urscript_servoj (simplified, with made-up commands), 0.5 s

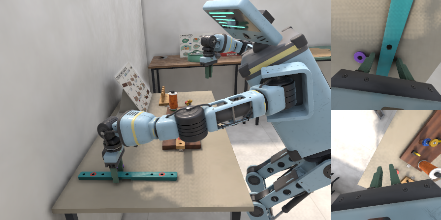R joints 128 71 -77 122 -78 104 -97, 411 -340 211, 0 1 -100, 50 87 1, 20. L joints 111 40 -87 46 87 -82 18, 651 440 16, 0 0 -100, -22 98 0, 60. Torso joints 346. Base. Camera 181 1138 617, 31 -87 -38, -95 -31 -7
right: servoj([2.2287, 1.2443, -1.3522, 2.1308, -1.3600, 1.8190, -1.6995])
right: rq_move(209)
left: servoj([1.9383, 0.6943, -1.5124, 0.7980, 1.5105, -1.4357, 0.3217])
left: rq_move(116)
set_torso([0.346])
set_base([0.000, 0.000, 0.0000])

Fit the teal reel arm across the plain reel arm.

left: servoj([1.9339, 0.6926, -1.5109, 0.7956, 1.5090, -1.4314, 0.3291])
left: rq_move(209)
